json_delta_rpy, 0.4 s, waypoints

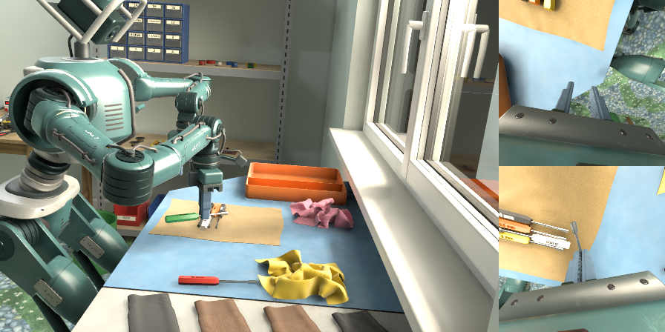R 376 -138 800, 1 2 -100, 47 -88 -1, 4. L 273 168 808, 1 0 -100, -100 0 -1, 31. Base. Camera 541 -1229 1242, -6 96 -28, 100 7 6

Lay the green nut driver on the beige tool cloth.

{"right": {"position": {"x": 6.8, "y": 43.4, "z": 1.1}, "rotation": {"roll": 0.5, "pitch": -0.7, "yaw": 25.0}, "grip": 0.00}, "base": {"forward": -0.2, "left": 0.1, "turn_left": 0.0}}
